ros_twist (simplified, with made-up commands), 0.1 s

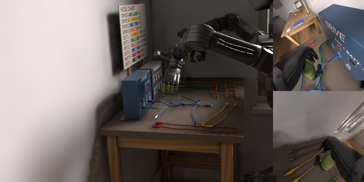R 440 -401 124, 16 -18 -97, -74 -68 1, 9, tips 17 30 106, 18 64 108, 6 44 74, -10 41 66, -22 39 60. L 508 173 76, 22 -5 -97, 1 -100 6, 9, tips 18 -30 107, 18 -64 108, 7 -43 74, -10 -40 66, -21 -39 59. Base. Camera 143 1615 504, 32 -91 -26, -95 -31 -7

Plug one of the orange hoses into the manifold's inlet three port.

right_twist: {linear: {x: -0.023, y: 0.071, z: -0.017}, angular: {x: 0.02, y: 0.02, z: -0.09}}
right_gripper: {position: 0.012}
right_thumb: {thumb_x: 0.004, thumb_y: -0.031, thumb_z: -0.008}
right_index: {index_x: 0.000, index_y: 0.032, index_z: -0.010}
right_middle: {middle_x: 0.000, middle_y: 0.000, middle_z: 0.000}
right_ring: {ring_x: 0.000, ring_y: 0.000, ring_z: 0.000}
right_little: {little_x: 0.000, little_y: 0.000, little_z: 0.000}
left_twist: {linear: {x: -0.079, y: 0.025, z: 0.042}, angular: {x: 0.00, y: 0.00, z: 0.00}}
left_gripper: {position: 0.009}
left_thumb: {thumb_x: 0.000, thumb_y: 0.000, thumb_z: 0.000}
left_index: {index_x: 0.000, index_y: 0.000, index_z: 0.000}
left_middle: {middle_x: 0.000, middle_y: 0.000, middle_z: 0.000}
left_ring: {ring_x: 0.000, ring_y: 0.000, ring_z: 0.000}
left_little: {little_x: 0.000, little_y: 0.000, little_z: 0.000}
cmd_vel: {linear: {x: 0.000, y: 0.000}, angular: {z: 0.00}}
